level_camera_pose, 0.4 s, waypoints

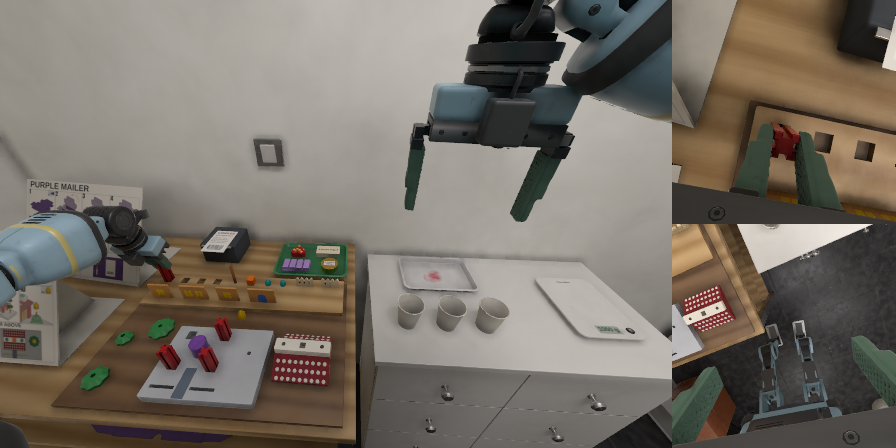R 149 138 258, 0 100 0, 98 0 -21, 110. L -506 494 546, 2 94 34, 100 0 -6, 20. Base. Camera 579, 0 54 84, 100 0 0
R537534315500600500598500479110 L374623386502594534600500494020 B500500500

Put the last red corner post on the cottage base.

L374619386502594534600500494011
